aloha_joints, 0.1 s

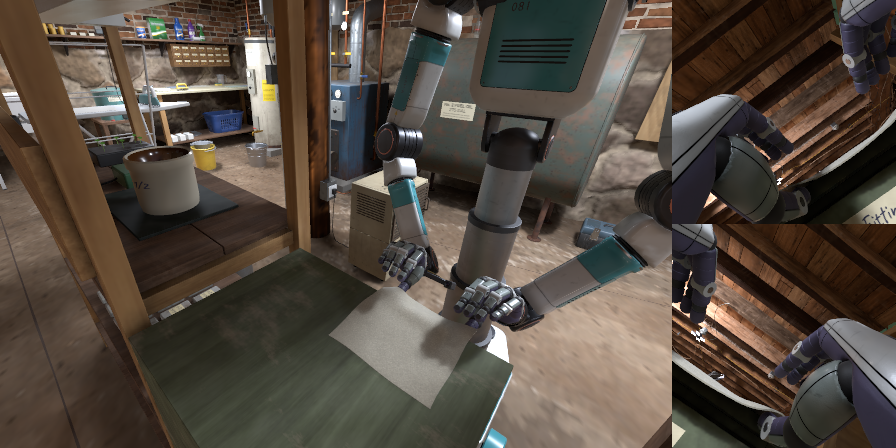R joints 5 16 -70 55 -124 -88 145, 369 -48 25, 98 14 -13, 12 7 99, 39, tips 15 19 122, 21 72 123, 4 75 123, -12 75 119, -28 77 107. L joints 8 19 -74 54 -121 -91 147, 369 76 20, 98 -15 -12, -10 9 -99, 38, tips 15 -20 122, 21 -72 123, 4 -75 123, -12 -75 120, -28 -77 107. Torso joints 589. Camera 791 171 396, -66 -59 -47, -67 74 1
[0.133, 0.324, -1.296, 0.939, -2.106, -1.596, 2.561, 0.41, 0.015, -0.020, 0.122, 0.021, -0.072, 0.123, 0.004, -0.075, 0.123, -0.012, -0.075, 0.120, -0.028, -0.077, 0.107, 0.096, 0.275, -1.219, 0.967, -2.164, -1.537, 2.534, 0.42, 0.015, 0.019, 0.122, 0.021, 0.072, 0.123, 0.004, 0.075, 0.123, -0.012, 0.075, 0.119, -0.028, 0.077, 0.107, 0.589]

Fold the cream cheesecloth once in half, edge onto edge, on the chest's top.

[0.128, 0.334, -1.295, 0.961, -2.095, -1.574, 2.555, 0.31, 0.015, -0.025, 0.122, 0.021, -0.064, 0.123, 0.004, -0.070, 0.123, -0.012, -0.069, 0.120, -0.028, -0.072, 0.108, 0.090, 0.286, -1.217, 0.989, -2.153, -1.516, 2.527, 0.31, 0.015, 0.024, 0.122, 0.021, 0.064, 0.123, 0.004, 0.069, 0.123, -0.012, 0.070, 0.119, -0.027, 0.072, 0.108, 0.589]
